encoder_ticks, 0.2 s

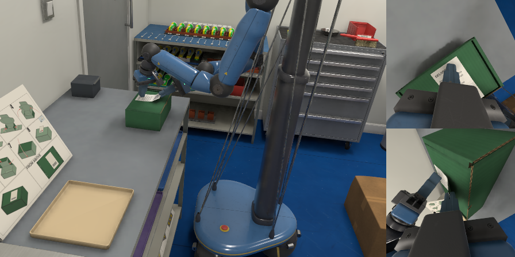R joints -45 -16 111 -30 -37 137, 440 49 110, 81 38 -45, -50 3 -87, 0. L joints -16 11 100 11 -94 -30, 532 47 102, 23 -25 -94, -74 -67 0, 0. Torso joints 737. Base. Camera 197 1496 744, 6 -88 -48, -99 -10 7
1538,1865,3308,1710,1630,3611,0,1870,2174,3186,2168,980,1706,0,737,0,0,2048

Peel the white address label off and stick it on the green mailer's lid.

1540,1866,3307,1716,1631,3606,0,1873,2173,3169,2170,994,1698,0,737,0,0,2048
